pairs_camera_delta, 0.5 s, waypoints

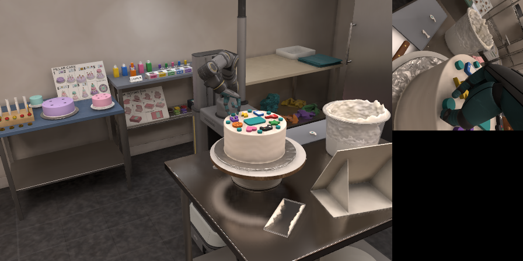R 162 -78 1627, 7 97 24, 98 -11 14, 13, tips 14 22 104, 13 57 106, 5 36 57. Base. Camera 895, -4 -91 -42

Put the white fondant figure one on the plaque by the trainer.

position x=+16 y=-27 z=-8 rotation rx=+0.5 ry=-0.4 rz=-0.3 grip=-1 thumb thumb_x=-1 thumb_y=+0 thumb_z=+0 index index_x=+0 index_y=+1 index_z=+0 middle middle_x=+0 middle_y=-1 middle_z=+4
